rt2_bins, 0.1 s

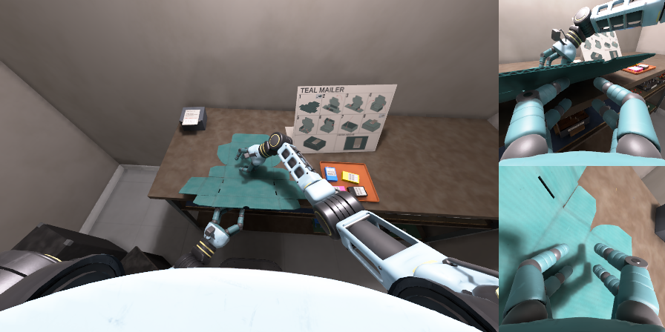R 549 64 834, 8 67 -74, 80 40 44, 34, tips 18 -25 131, 19 25 131, -19 25 131, -19 -22 129. L 315 65 874, 85 -53 -3, -53 -85 0, 33, tips 19 24 131, 19 -25 131, -19 -24 131, -19 24 131. Base. Head 4 56. Camera 120 6 1454, 55 3 -83, 6 -100 0

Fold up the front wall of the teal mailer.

0 128 128 128 128 128 128 178 128 128 128 128 128 128 128 128 128 128 128 128 124 128 113 128 128 128 176 128 128 128 128 128 128 128 128 128 128 128 128 128 128 128 128 128
